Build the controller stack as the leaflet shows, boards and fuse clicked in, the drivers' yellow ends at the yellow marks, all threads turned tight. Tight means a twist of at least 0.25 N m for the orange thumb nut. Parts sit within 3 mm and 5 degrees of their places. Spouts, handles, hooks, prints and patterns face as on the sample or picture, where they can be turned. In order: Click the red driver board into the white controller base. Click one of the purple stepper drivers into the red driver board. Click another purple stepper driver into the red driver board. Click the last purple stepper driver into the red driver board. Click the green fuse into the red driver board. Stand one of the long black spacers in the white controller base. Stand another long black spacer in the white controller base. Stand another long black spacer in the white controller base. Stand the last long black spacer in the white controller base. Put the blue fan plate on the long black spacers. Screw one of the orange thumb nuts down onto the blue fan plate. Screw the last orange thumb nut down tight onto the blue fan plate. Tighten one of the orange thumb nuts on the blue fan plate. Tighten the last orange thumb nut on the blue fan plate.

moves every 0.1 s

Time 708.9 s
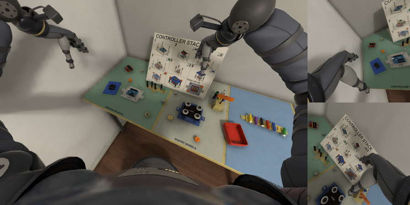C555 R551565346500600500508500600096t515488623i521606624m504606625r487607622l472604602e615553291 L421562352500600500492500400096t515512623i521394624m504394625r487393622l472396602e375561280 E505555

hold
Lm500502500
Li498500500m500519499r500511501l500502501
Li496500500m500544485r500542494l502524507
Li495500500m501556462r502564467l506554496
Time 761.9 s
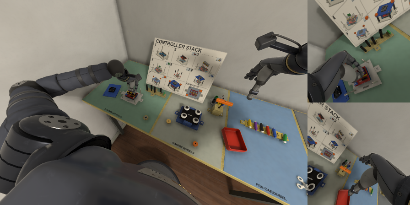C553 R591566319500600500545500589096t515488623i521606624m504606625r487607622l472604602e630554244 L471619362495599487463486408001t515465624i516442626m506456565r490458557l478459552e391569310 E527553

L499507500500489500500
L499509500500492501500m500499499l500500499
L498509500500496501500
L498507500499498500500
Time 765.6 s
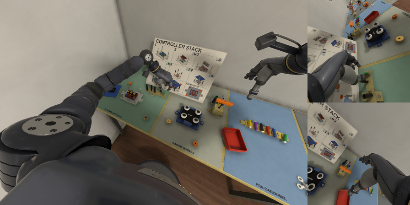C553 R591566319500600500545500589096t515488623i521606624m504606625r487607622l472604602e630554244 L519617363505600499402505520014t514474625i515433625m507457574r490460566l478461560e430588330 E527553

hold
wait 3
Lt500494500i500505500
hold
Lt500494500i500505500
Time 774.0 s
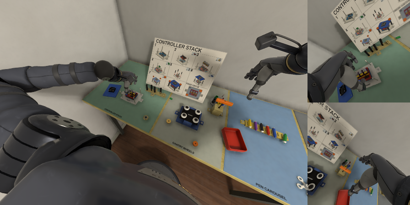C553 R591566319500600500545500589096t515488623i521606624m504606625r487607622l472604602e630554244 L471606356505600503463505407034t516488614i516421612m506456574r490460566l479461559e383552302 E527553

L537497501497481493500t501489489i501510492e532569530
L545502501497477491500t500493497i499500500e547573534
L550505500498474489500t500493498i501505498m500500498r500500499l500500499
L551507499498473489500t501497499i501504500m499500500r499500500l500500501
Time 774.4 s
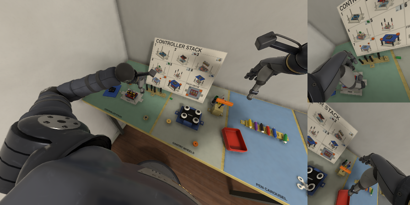C553 R591566319500600500545500589096t515488623i521606624m504606625r487607622l472604602e630554244 L491607356519598503497504400022t516479607i516426608m506456573r490460565l479461559e401581315 E527553

L551507499499473489500t501498499i501506499l500500501
L551508499500473488500m500500501r500500501l500500501
L551510498502474488500t500499500
L551511498503474489500t500498500
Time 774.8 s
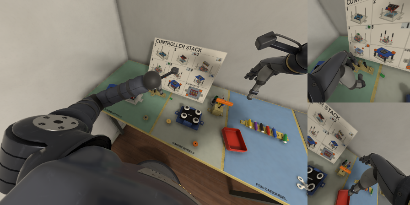C553 R591566319500600500545500589096t515488623i521606624m504606625r487607622l472604602e630553244 L513611357532594514536501407019t517477606i517431607m506456574r490460566l478461560e430599322 E527553

L547515497504474490500t500494498i501507497m500500499r500500499l501500498e562522497
L542520497505475490500t501487495i502514494m500500497r500500497l501500497e553518491
L531525498505480492500t500498499i500503499m500500499r500500499l500500499
L519526498504486494500t500504502i499494503m500500501r500500501l500500501
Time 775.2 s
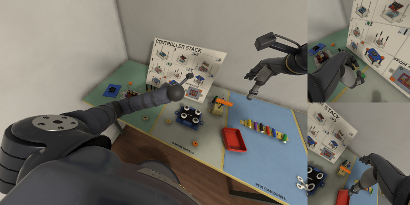C553 R591566319500600500545500589096t515488623i521606624m504606625r487607622l472604602e629554244 L529620357536588531564500423007t517469604i518439604m506457572r490460564l479461558e453608319 E527553

L509523499502492497500
L503518500
L500511500500499499500
hold
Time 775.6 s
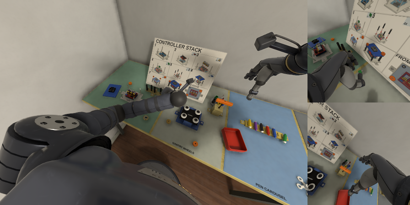C553 R591566319500600500545500589096t515488623i521606624m504606625r487607622l472604602e630554244 L531626356537587534568500427017t517475607i517431608m506457574r490460566l479461560e455612315 E527553

hold
hold
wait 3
L500501500
L500504500
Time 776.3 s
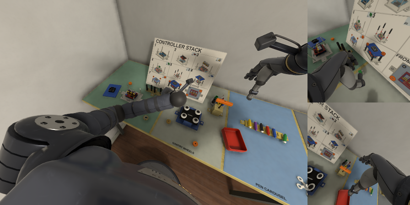C553 R591566319500600500545500589096t515488623i521606624m504606625r487607622l472604602e630554244 L531627356537587534568500427017t517475607i517431608m506457574r490460566l479461560e455612315 E527553

L500508500
L500511500
L500512500
L500511500e497501499
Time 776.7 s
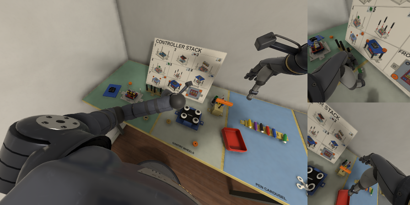C553 R591566319500600500545500589096t515488623i521606624m504606625r487607622l472604602e630554244 L531631356537587534568500427017t517475607i517431608m506457574r490460566l479461560e454613313 E527553

L499509500
L499505500
L500502499
hold
hold
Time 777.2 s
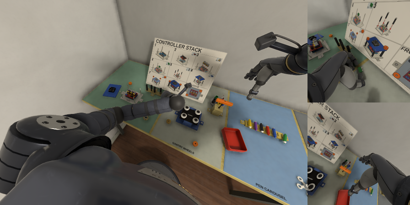C553 R591566319500600500545500589096t515488623i521606624m504606625r487607622l472604602e630554244 L530633356537587534568500427017t517475607i517431608m506457574r490460566l479461560e453613313 E527553

L500500500
hold
hold
L500500500
hold
hold
L500500500
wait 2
Lt500495500i500505500
hold
Li500505500
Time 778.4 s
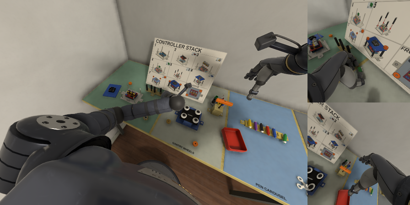C553 R591566319500600500545500589096t515488623i521606624m504606625r487607622l472604602e630554244 L531633356537587534568500427011t517472607i517435608m506457574r490460566l479461560e453613313 E527553

Li501505500
Lt500499500i501505500
Lt500498500i501505500
Lt500497500i500505500
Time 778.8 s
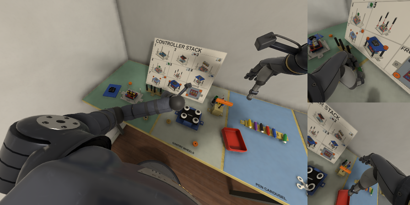C553 R591566319500600500545500589096t515488623i521606624m504606625r487607622l472604602e630554244 L531633356537587534568500427006t517469607i518440608m506457574r490460566l479461560e453613313 E527553

Lt500496500i500505500
Lt500496500i500505500
Lt500497500i501506500
Lt500497499i501505499
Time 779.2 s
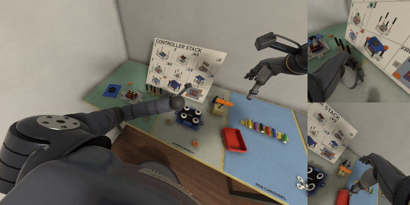C553 R591566319500600500545500589096t515488623i521606624m504606625r487607622l472604602e630554244 L531633356537587534568500427000t517465607i519446609m506457574r490460566l479461560e453613313 E527553

Lt500497499
L500501500t500497500
Lt500497500i500501500
Lt500496500
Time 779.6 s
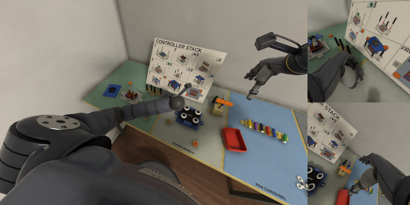C553 R591566319500600500545500589096t515488623i521606624m504606625r487607622l472604602e630554244 L531634357537587534568500427000t518462606i519448608m506457574r490460566l479461560e453613313 E527553

Lt500496500
Lt500496500
L500500500t500499499i500503499
Lt500499499i500504498m500500498r500500497l500500498
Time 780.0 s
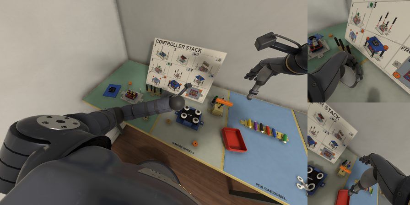C553 R591566319500600500545500589096t515488623i521606624m504606625r487607622l472604602e630554244 L531633356537587534568500427000t518460606i519448608m506457574r490460566l479461559e453613313 E527553

L500500500m500500497
Lm500500497r500500497l500500497
Lm500500497r500500497
Lm500500497r500499498l500499498
hold
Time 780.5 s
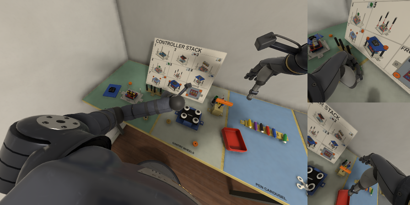C553 R591566319500600500545500589096t515488623i521606624m504606625r487607622l472604602e630554244 L531633356537587534568500427000t517460606i519449608m506456569r490459561l478460556e453613313 E527553

Li501503498r500499499l500499499
Lt501497498m500500499r500499498l501500499
Lm500499498l501500498
Li500504498r499499498
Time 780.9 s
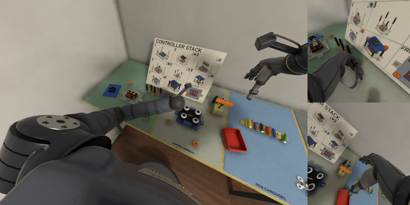C553 R591566319500600500545500589096t515488623i521606624m504606625r487607622l472604602e630554244 L531633356537587534568500427000t518460606i520449608m506456568r490458560l479460555e453613313 E527553

Lt500498499i500502499
Lt500499499i500500499
L500499500t500505500i499493500m500501503r500500502l500500502
Lt500511501i498486500m500501505l501502503
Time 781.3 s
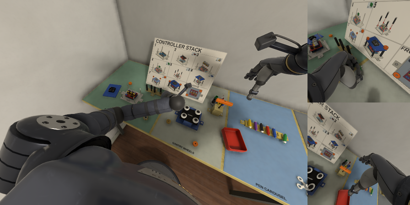C553 R591566319500600500545500589096t515488623i521606624m504606625r487607622l472604602e630554244 L531633356537587534568500427000t518462606i519446607m506456568r490458560l479460555e453613313 E527553

Lt500513501i498484500m500499504r501503504l500501505
Lt500510502m500499504r500502504
Lt499505500m500500502r500501504
Lm500501503r500500502l500500502
Lr500500502
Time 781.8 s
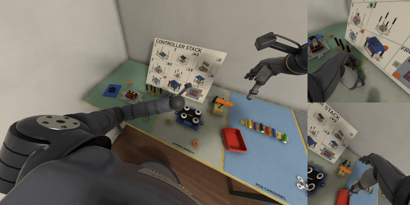C553 R591566319500600500545500589096t515488623i521606624m504606625r487607622l472604602e630554244 L531633356537587534568500427015t517474607i517432607m507456573r490460565l478461559e453613313 E527553

Lr500500501
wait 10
L499500501
L498500502501501500500
L498501503501502500500
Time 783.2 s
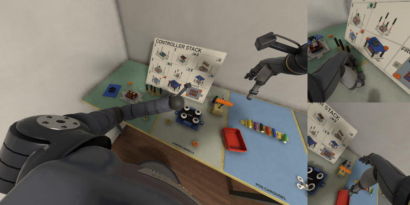C553 R591566319500600500545500589096t515488623i521606624m504606625r487607622l472604602e630554244 L530633357537586534567500426015t517474607i517432607m506456574r490460566l478461560e453613313 E527553

L498502502500502500500
L499502501500502500500
L499503501
L499504501
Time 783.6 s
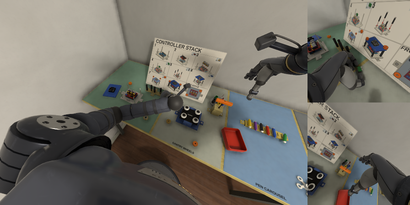C553 R591566319500600500545500589096t515488623i521606624m504606625r487607622l472604602e630554244 L530634358538586533566501425015t517474607i517432607m506457574r490460566l478461560e451613313 E527553

Li500500501
L499504501
Lm499499501
hold
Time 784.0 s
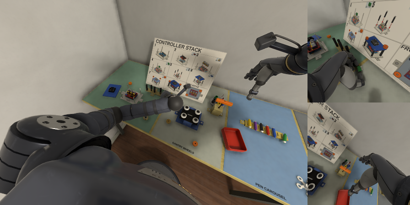C553 R591566319500600500545500589096t515488623i521606624m504606625r487607622l472604602e630554244 L530634358537586534566501425015t517474607i518433608m506457574r490460566l478461560e451613313 E527553

Li499499500
Lm500499501
hold
L499502500
L500502499m500499501
L500502499i499498501
Lm501500500
Li499499500
Lm500501500
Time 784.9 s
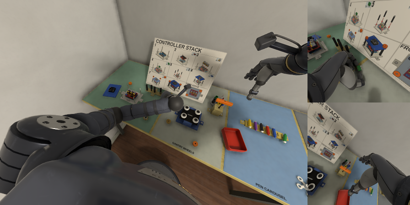C553 R591566319500600500545500589096t515488623i521606624m504606625r487607622l472604602e630554244 L531635357538586533566501424015t517474606i517432608m507456575r490460566l478461560e452613313 E527553

Lt501496500i500504500
Lt501495500i501505500
L499501500i501505500
Li501505500
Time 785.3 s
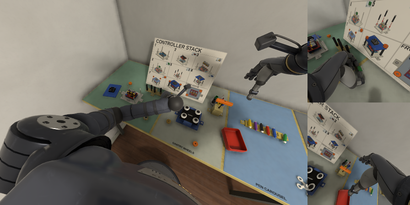C553 R591566319500600500545500589096t515488623i521606624m504606625r487607622l472604602e630554244 L530635357538586533566500425008t518470606i518436608m506457575r490460566l478461560e452614313 E527553

Li500505500
Lt499499500i500505500
Lt499502500i500501499
Lt500499499i501502498m500500498r500499499l501500498
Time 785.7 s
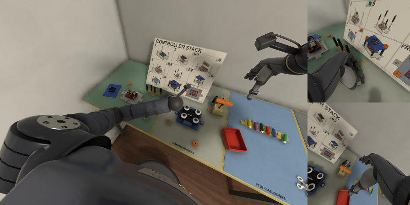C553 R591566319500600500545500589096t515488623i521606624m504606625r487607622l472604602e630554244 L530635357538586533566500425007t518470606i518439608m506457574r490460566l478461560e452614313 E527553

Lt500498499i501503498m500500497r500500497l501500497
Lt500496499i500504499m500500497
Li500504499m500500497r500500497l501500497
Lm500500497r500500497
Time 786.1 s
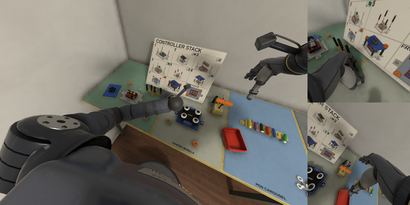C553 R591566319500600500545500589096t515488623i521606624m504606625r487607622l472604602e630554244 L530635357538586533566500425006t518469606i518439608m506457571r490460563l479461557e452614313 E527553

Lm500500497l500500498
Lm500500497r500500497l500500498
Lm500500497l500499498
L500500500m500500497r500499498
L500495500m500499498l500499499
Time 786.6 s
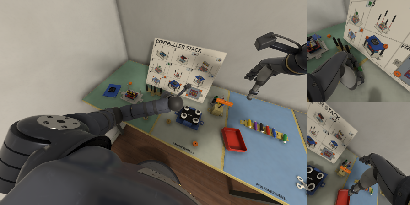C553 R591566319500600500545500589096t515488623i521606624m504606625r487607622l472604602e630554244 L530635357538587533566500425006t518469607i518439608m506457566r491460559l479460554e452614313 E527553

L500489500t500498498l500499499
L500486501499502502500t500499499i501503499r499499499
L500487501496506504500m500500501r499499500l500500501
L499488502493511509500m500500502r500499501
